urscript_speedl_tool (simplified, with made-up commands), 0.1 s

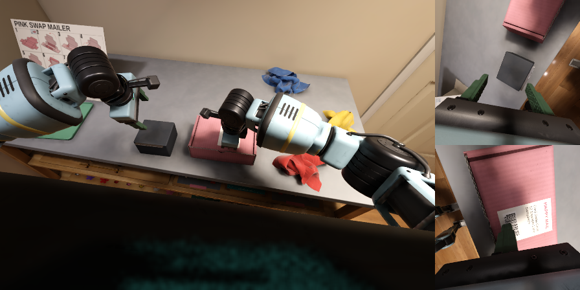R 40 531 384, -3 98 22, 16 -21 96, 0. L -220 407 404, 6 91 41, 2 41 -91, 80. Base. Head 8 55. Camera 614, 0 82 57, 100 0 0

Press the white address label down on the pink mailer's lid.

right: speedl(in_tool([0.003, 0.025, -0.117, 0.00, 0.00, 0.00]), a=5)
right: rq_move(255)
left: speedl(in_tool([0.000, 0.000, 0.000, 0.00, 0.00, 0.00]), a=5)
left: rq_move(69)
set_base([0.000, 0.000, 0.00])
set_head([0.00, 0.00])
